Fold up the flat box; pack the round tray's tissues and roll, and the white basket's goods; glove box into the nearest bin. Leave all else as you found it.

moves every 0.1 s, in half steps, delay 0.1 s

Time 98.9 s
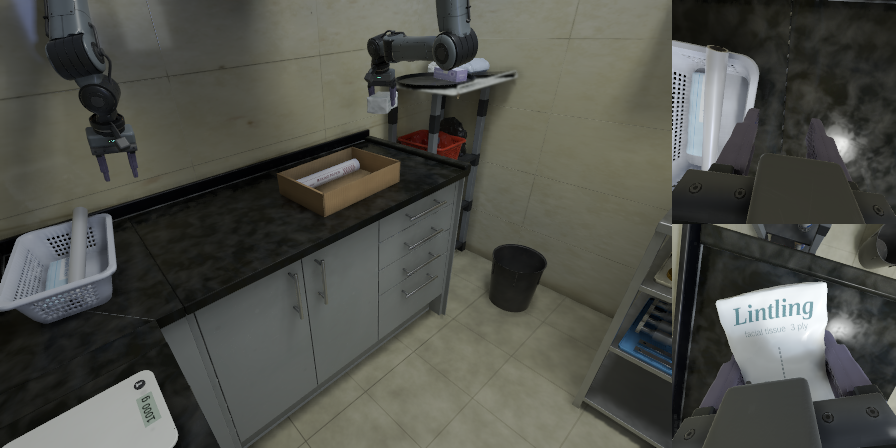C531 R543584613510597522590500457074e582527522 L357585464476595519584511554053e359457489

hold
hold
hold
hold
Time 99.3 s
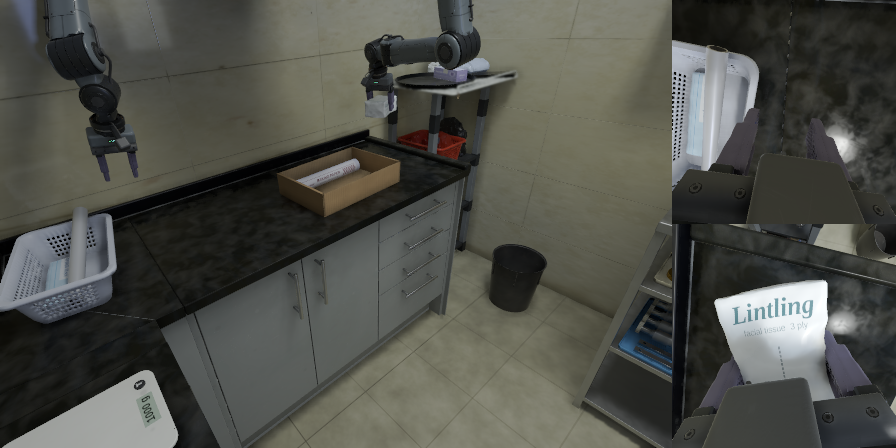C531 R542586611511597521589500454074e583527523 L357585464476595519583511554053e359457489

hold
B499500499
B492503497
B479507493
B465512488
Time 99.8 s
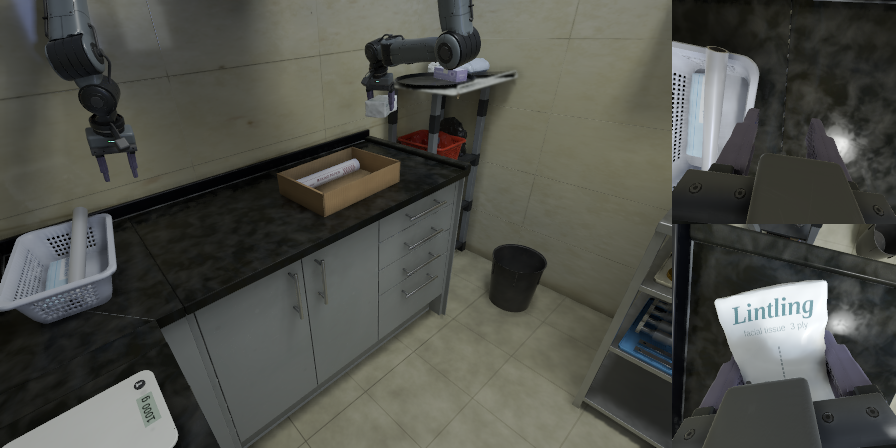C531 R542585609511597521588500453074e583527521 L357585463476595519584511553053e359457488

L499498494 B454516483
B448519481
B446519480
B448519481
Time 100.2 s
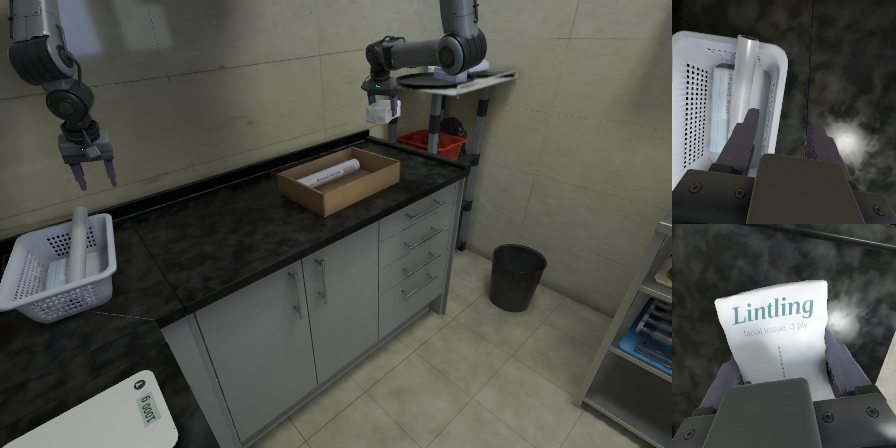C531 R541586585512597520586500449074e579527498 L349585449477595520586511549053e353457476

B454517483
B463513486
B475508491
B488504496
